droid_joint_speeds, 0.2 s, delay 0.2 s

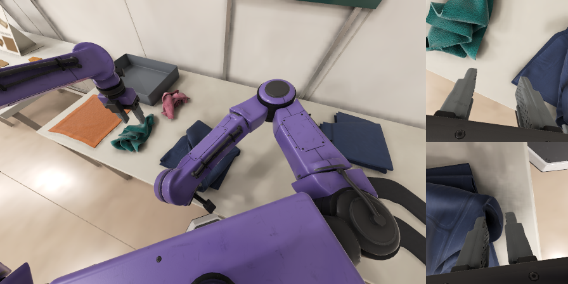R joints 94 10 78 128 -61 -113 108, 273 -1 877, 19 -17 -97, -71 66 -26, 24. L joints 126 29 54 87 -29 -94 -128, 548 155 1012, 0 0 -100, -34 -94 0, 51. Torso joints 715. Base. Head -17 57. Camera 117 -20 1417, 52 -16 -84, -29 -96 0

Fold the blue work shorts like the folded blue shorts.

[-0.04, 0.02, -0.06, -0.01, -0.10, 0.04, -0.04, 0.74, 0.00, 0.00, 0.00, 0.01, 0.00, 0.00, 0.00, 0.45, 0.000, 0.000, 0.000, 0.00, 0.00, 0.00]
